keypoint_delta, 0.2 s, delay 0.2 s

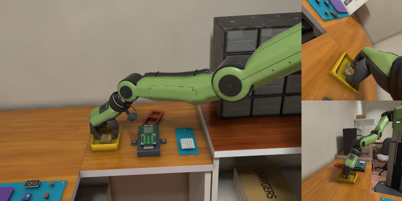R -177 537 843, 0 94 33, -100 0 -1, 19, tips 16 23 125, 15 70 126, 6 43 69, -10 41 61. Base. Camera 560, -3 44 90, 100 6 0

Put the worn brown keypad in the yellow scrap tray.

R500500500505500499496500499t500497500i500503500m500500502r500500502 B500500500
